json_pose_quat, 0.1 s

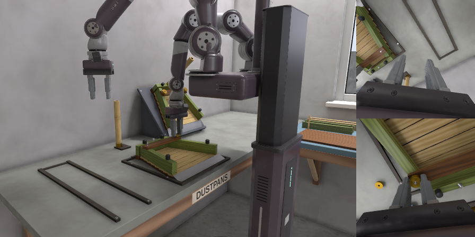R 282 85 90, -1 -1 -100, 21 98 -1, 24. L 332 435 289, 1 -1 -100, 71 70 0, 43. Base. Camera -456 922 388, 64 -74 -20, -75 -66 0
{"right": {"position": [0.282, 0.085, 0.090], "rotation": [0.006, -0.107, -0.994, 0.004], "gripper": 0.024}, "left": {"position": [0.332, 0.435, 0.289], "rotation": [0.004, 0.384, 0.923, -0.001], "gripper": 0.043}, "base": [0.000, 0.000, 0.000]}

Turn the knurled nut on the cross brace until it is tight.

{"right": {"position": [0.282, 0.086, 0.091], "rotation": [0.002, -0.340, -0.940, 0.005], "gripper": 0.018}}
